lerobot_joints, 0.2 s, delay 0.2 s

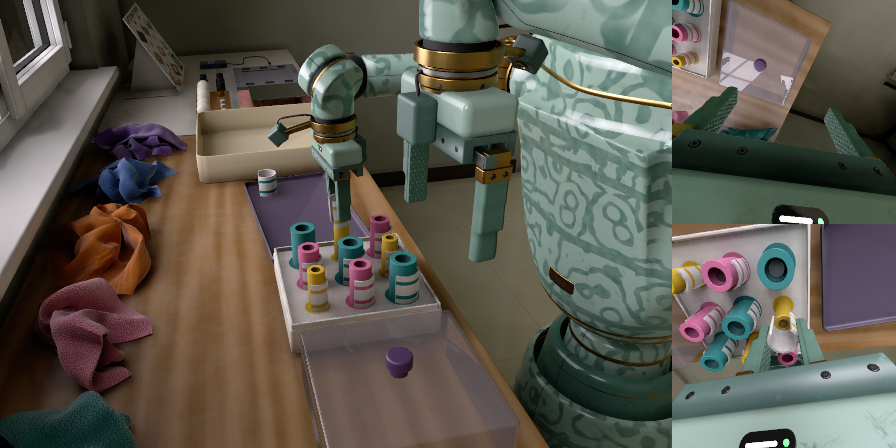R joints 99 37 -73 109 -136 131 26, 494 -149 136, -4 1 -100, -2 -100 -1, 31. L joints 141 41 -99 91 163 -130 98, 527 229 309, 0 0 -100, 0 100 0, 110. Torso joints 182. Base. Camera 775 638 552, -29 -83 -47, -94 34 -2
{"right_j1.pos": 99.4, "right_j2.pos": 37.1, "right_j3.pos": -73.1, "right_j4.pos": 109.1, "right_j5.pos": -136.2, "right_j6.pos": 131.0, "right_j7.pos": 25.5, "right_grip.pos": 28, "left_j1.pos": 140.8, "left_j2.pos": 41.4, "left_j3.pos": -99.2, "left_j4.pos": 90.9, "left_j5.pos": 163.2, "left_j6.pos": -130.0, "left_j7.pos": 97.6, "left_grip.pos": 100, "t1.pos": 181.8, "forward.pos": 0.0, "left.pos": 0.0, "turn_left.pos": 0.0}

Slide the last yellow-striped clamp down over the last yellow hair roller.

{"right_j1.pos": 93.0, "right_j2.pos": 37.2, "right_j3.pos": -73.8, "right_j4.pos": 109.8, "right_j5.pos": -139.9, "right_j6.pos": 127.0, "right_j7.pos": 27.1, "right_grip.pos": 24, "left_j1.pos": 140.8, "left_j2.pos": 41.3, "left_j3.pos": -99.2, "left_j4.pos": 90.8, "left_j5.pos": 163.2, "left_j6.pos": -130.0, "left_j7.pos": 97.6, "left_grip.pos": 100, "t1.pos": 181.7, "forward.pos": 0.0, "left.pos": 0.1, "turn_left.pos": 0.0}
